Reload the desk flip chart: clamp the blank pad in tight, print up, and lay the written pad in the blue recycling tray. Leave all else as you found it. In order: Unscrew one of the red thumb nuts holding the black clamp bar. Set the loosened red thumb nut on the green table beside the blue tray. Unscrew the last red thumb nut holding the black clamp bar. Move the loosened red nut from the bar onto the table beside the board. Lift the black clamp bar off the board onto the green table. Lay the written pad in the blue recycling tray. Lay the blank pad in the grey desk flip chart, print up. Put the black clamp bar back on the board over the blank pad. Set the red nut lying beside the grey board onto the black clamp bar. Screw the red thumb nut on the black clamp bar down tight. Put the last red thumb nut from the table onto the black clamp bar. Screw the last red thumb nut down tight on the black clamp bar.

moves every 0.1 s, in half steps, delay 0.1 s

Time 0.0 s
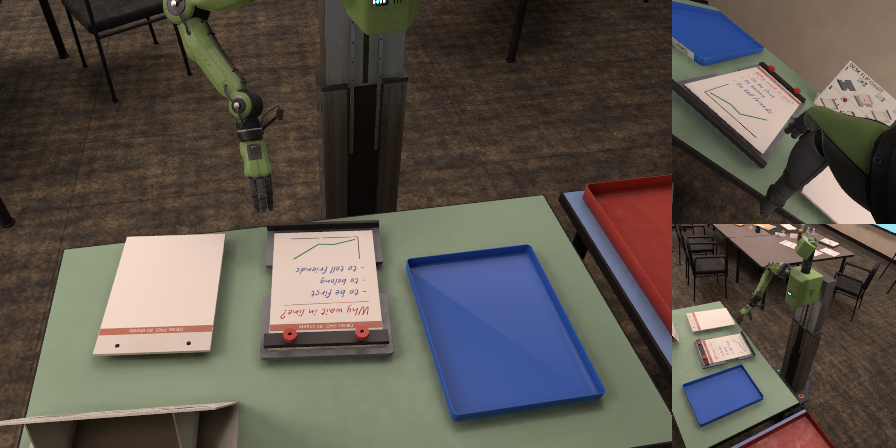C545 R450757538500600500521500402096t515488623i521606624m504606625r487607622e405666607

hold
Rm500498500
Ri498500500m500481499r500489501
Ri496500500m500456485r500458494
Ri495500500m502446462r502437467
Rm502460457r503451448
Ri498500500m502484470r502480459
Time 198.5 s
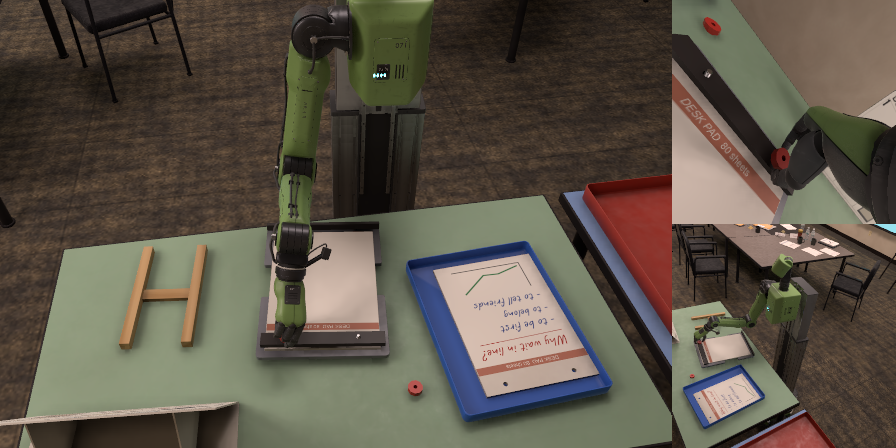C545 R468777443471596496518501402019t515523624i515570625m507543574r490540566e471741540

Rt500503500i500496500
Rt501508498i501491498
Rt503529490i505471489m500500498r500500497
Rt506546476i509456475m500500497
Rt508550471i509453470m500500497r500500497
R501500502499502498500t509550470i508453469m500500497r500500497
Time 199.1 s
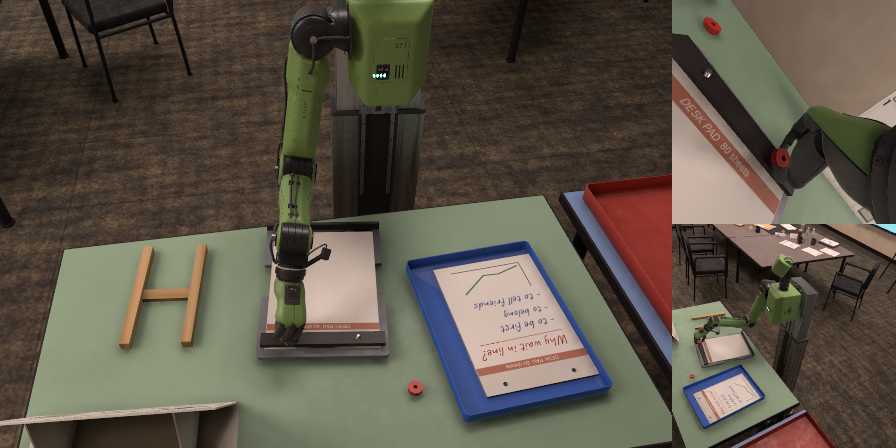C545 R468777443472596496518501402012t514527623i517566625m507543572r490540563e471741540

R498498501500510494500m500500497r500500497
R497498497499518487500t511548472i510451470m500500497r500500497
R496496495501530480500t511546473i510449469m500500497r500501497
R493496494500540474500
R491496495497544471500t514547472m500500497r500501497
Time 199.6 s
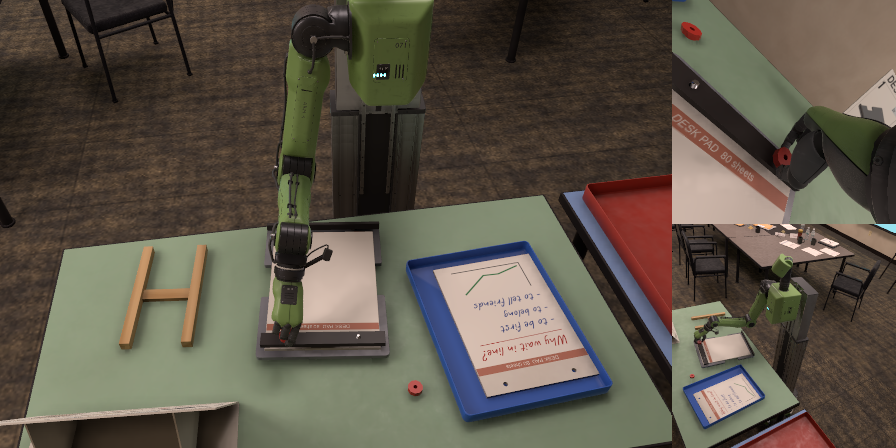C545 R469777443482598500502500400011t509530623i516569624m507543567r490541559e471741540

R490496495495546472500
R488498496495546472500
R486498497495544472500i509450470m500501498r500501499
R485498500493544472500
R487498501491546471500
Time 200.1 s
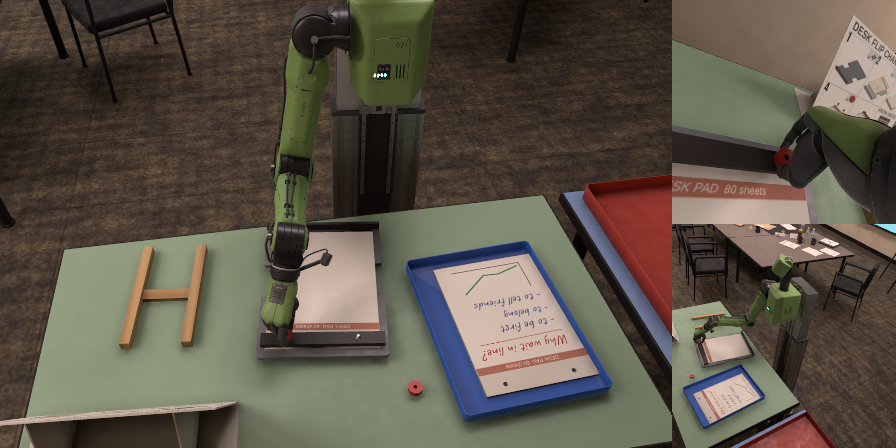C545 R469777443509600497463501407010t510531622i517568624m507544564r490542556e469741540

R489498500491544471500t516545473m500501499r500501500
R487500501492542473500
R488500503493536477500t520544473
R490500502495526483500
R490500502498516490500t522544473
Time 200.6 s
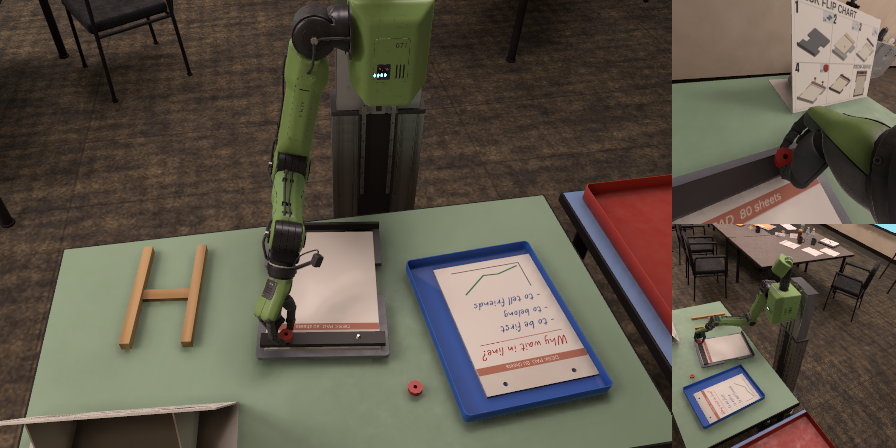C545 R469777443529594483434507425009t505533621i518568624m507545562r490543556e467741543

hold
Rt524544472i509450469
hold
Rt520536482i505457478
Rt507513497i500485496
Rt500499500i500501500
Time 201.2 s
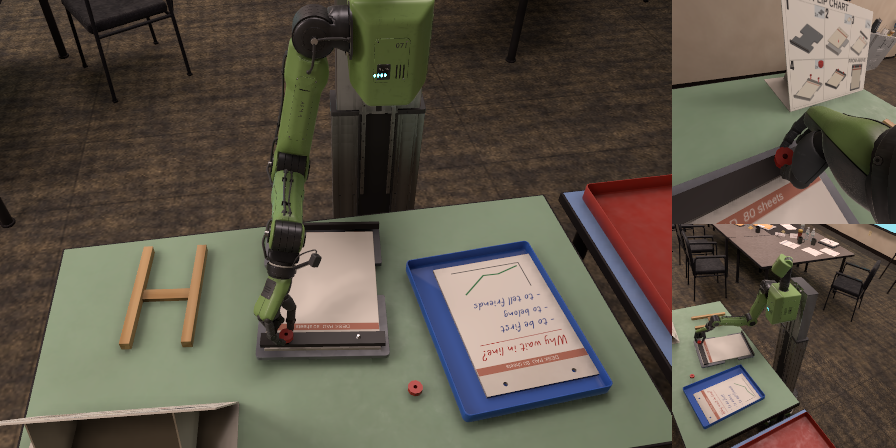C545 R469777443530593482431508428008t505533621i518568624m507545562r490543556e467742543

Rt501499500i500503500
Rt501498499i500504500
Rt501498499i500504500
Rt505485502i498512501m500499505r500498504
Rt508486503i498510501m500498507r500499505
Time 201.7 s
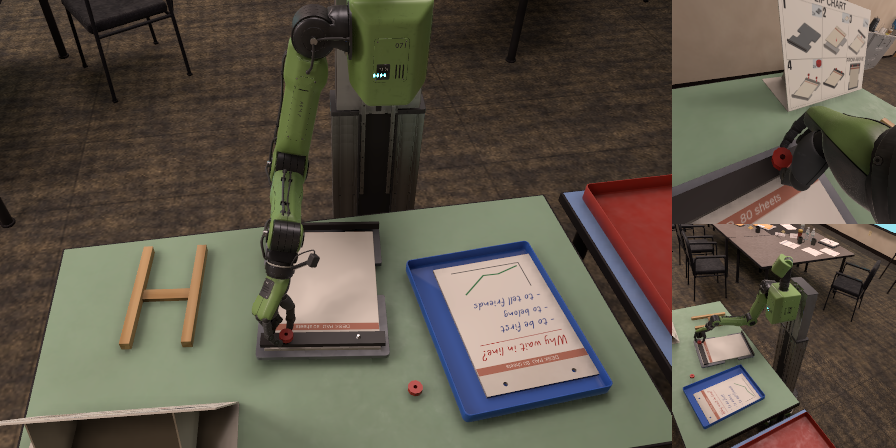C545 R468777443530593481430508429015t504529621i518572624m507545562r490543556e466741543

Rt508490502i498505500m500499508r500499505
Rt505497501i498498500m500500506r500499505
Ri499497500m500500504r500499505
Rt502500500m500500503r500499504
Rt501500500
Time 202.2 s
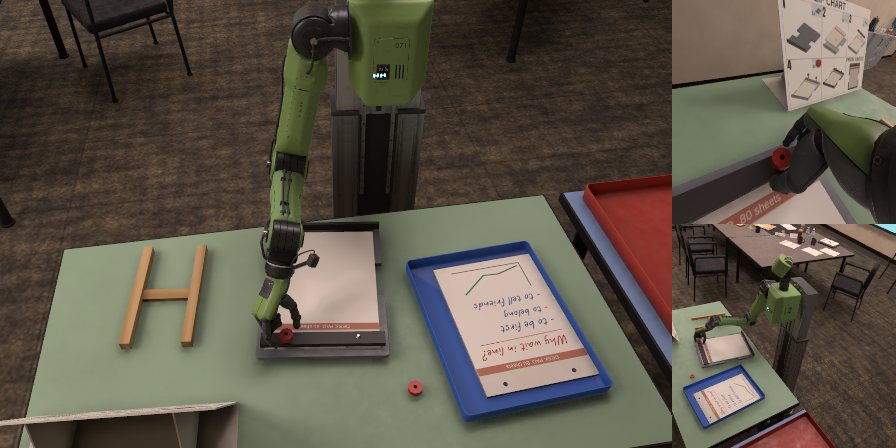C545 R468777443530593481430509429031t514515624i515579625m507543572r490541564e466741543

hold
hold
R501490497t501503500i500497500
R505482496t501511499i501489499m500500498r500500498
R519474493499498498500t500505500i500495500m499500500r500500499
R538470487500496496500t500497500i500503500r500500501
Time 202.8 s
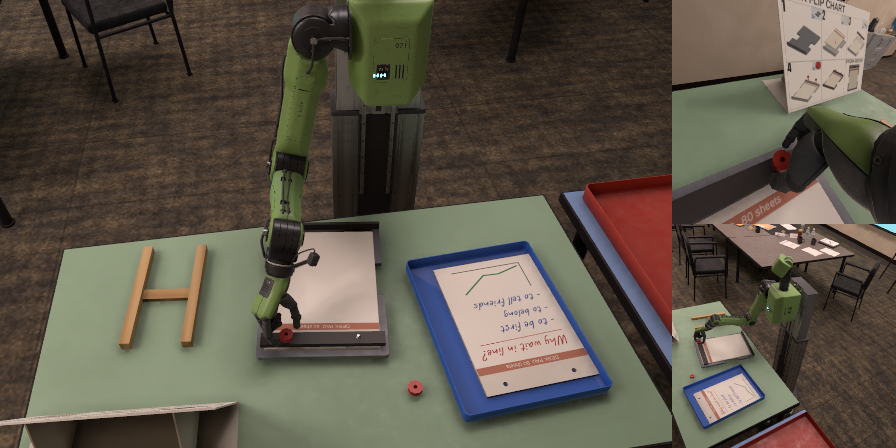C545 R468775442530593481430508429025t515519624i515574625m507543574r490540566e466741543

R560474477502490493500t500494501m500500501r500500501
R572484470502482495500
R573496467503470503500
R569504468504462509500
R566508470501456514500
